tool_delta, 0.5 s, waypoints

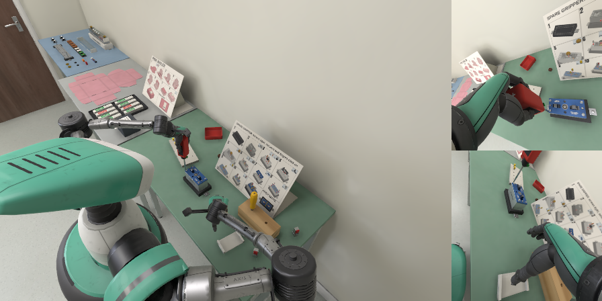R -53 903 547, 1 100 1, -2 -1 100, 96, tips 15 -12 123, 21 106 124, 4 106 125, -13 107 122, -28 104 102. L -204 788 842, 2 100 -1, -33 -1 -95, 35, tips 10 -21 124, 23 -70 126, 6 -72 126, -13 -61 121, -28 -66 109. Base. Camera 1036, -1 70 72, 100 1 0

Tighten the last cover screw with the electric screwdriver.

R500500500t500500500i500500500m500500500r500500500l500500500 L500500496500500484485t511459484i498523492m499514495r501501500l500500500 B500500500
